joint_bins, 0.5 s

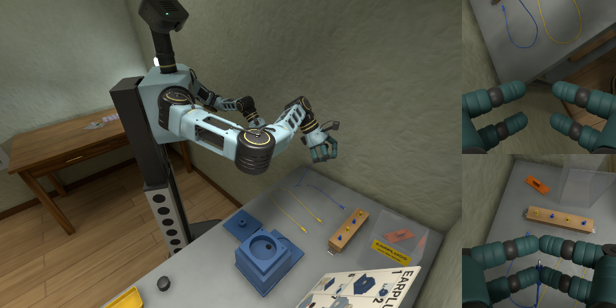R joints 73 49 -78 102 -140 95 6, 575 -307 238, 44 -45 -77, -72 -69 -1, 0, tips 19 -6 109, 19 7 108, -19 7 108, -19 -7 108. L joints 32 33 -56 120 41 -66 60, 434 -20 165, 35 -55 -76, -91 -2 -41, 22, tips 19 19 109, 19 -19 109, -19 -19 109, -19 19 109. Torso joints 796. Base. Camera 159 -853 697, 9 83 -55, 98 -16 -8

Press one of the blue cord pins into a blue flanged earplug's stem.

157 129 142 167 137 136 90 0 128 128 128 128 128 128 128 128 128 128 128 128 153 117 108 119 142 107 78 51 128 128 128 128 128 128 128 128 128 128 128 128 128 128 128 128
